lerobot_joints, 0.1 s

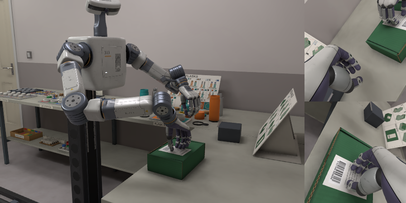R joints 47 32 -47 78 81 -74 -54, 583 -148 885, 0 -1 -100, 15 99 -1, 24, tips 15 27 125, 21 66 125, 4 66 125, -13 67 121, -28 69 110. L joints 44 37 -51 118 35 -79 38, 524 96 964, 5 -2 -100, -92 39 -5, 14, tips 14 -33 124, 22 -62 126, 4 -61 125, -13 -62 121, -27 -64 109. Torso joints 744. Base. Camera 1060 -1052 1280, -53 82 -20, 84 55 0
{"right_j1.pos": 47.3, "right_j2.pos": 32.3, "right_j3.pos": -46.5, "right_j4.pos": 77.9, "right_j5.pos": 81.1, "right_j6.pos": -74.0, "right_j7.pos": -54.2, "right_grip.pos": 25, "right_thumb_x.pos": 15.1, "right_thumb_y.pos": 27.3, "right_thumb_z.pos": 124.6, "right_index_x.pos": 21.0, "right_index_y.pos": 65.8, "right_index_z.pos": 125.1, "right_middle_x.pos": 4.1, "right_middle_y.pos": 66.0, "right_middle_z.pos": 124.9, "right_ring_x.pos": -12.8, "right_ring_y.pos": 67.4, "right_ring_z.pos": 121.3, "right_little_x.pos": -28.0, "right_little_y.pos": 69.2, "right_little_z.pos": 109.5, "left_j1.pos": 43.8, "left_j2.pos": 37.1, "left_j3.pos": -51.5, "left_j4.pos": 118.1, "left_j5.pos": 35.5, "left_j6.pos": -78.8, "left_j7.pos": 37.6, "left_grip.pos": 14, "left_thumb_x.pos": 14.5, "left_thumb_y.pos": -32.5, "left_thumb_z.pos": 124.1, "left_index_x.pos": 21.5, "left_index_y.pos": -61.5, "left_index_z.pos": 125.5, "left_middle_x.pos": 4.2, "left_middle_y.pos": -61.2, "left_middle_z.pos": 125.1, "left_ring_x.pos": -12.5, "left_ring_y.pos": -61.7, "left_ring_z.pos": 121.3, "left_little_x.pos": -27.4, "left_little_y.pos": -63.7, "left_little_z.pos": 109.3, "t1.pos": 743.7, "forward.pos": 0.0, "left.pos": 0.0, "turn_left.pos": 0.0}

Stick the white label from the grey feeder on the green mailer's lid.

{"right_j1.pos": 47.1, "right_j2.pos": 32.0, "right_j3.pos": -46.7, "right_j4.pos": 76.6, "right_j5.pos": 81.0, "right_j6.pos": -73.9, "right_j7.pos": -55.0, "right_grip.pos": 25, "right_thumb_x.pos": 15.0, "right_thumb_y.pos": 26.7, "right_thumb_z.pos": 124.7, "right_index_x.pos": 21.0, "right_index_y.pos": 65.9, "right_index_z.pos": 125.1, "right_middle_x.pos": 3.6, "right_middle_y.pos": 67.6, "right_middle_z.pos": 126.0, "right_ring_x.pos": -12.8, "right_ring_y.pos": 67.3, "right_ring_z.pos": 121.4, "right_little_x.pos": -28.0, "right_little_y.pos": 69.1, "right_little_z.pos": 109.5, "left_j1.pos": 43.9, "left_j2.pos": 36.9, "left_j3.pos": -51.5, "left_j4.pos": 117.7, "left_j5.pos": 35.4, "left_j6.pos": -78.7, "left_j7.pos": 37.5, "left_grip.pos": 15, "left_thumb_x.pos": 14.6, "left_thumb_y.pos": -32.6, "left_thumb_z.pos": 124.2, "left_index_x.pos": 21.5, "left_index_y.pos": -61.5, "left_index_z.pos": 125.6, "left_middle_x.pos": 4.2, "left_middle_y.pos": -61.5, "left_middle_z.pos": 125.1, "left_ring_x.pos": -12.5, "left_ring_y.pos": -61.2, "left_ring_z.pos": 121.1, "left_little_x.pos": -27.3, "left_little_y.pos": -63.7, "left_little_z.pos": 109.3, "t1.pos": 743.1, "forward.pos": 0.1, "left.pos": 0.0, "turn_left.pos": 0.0}
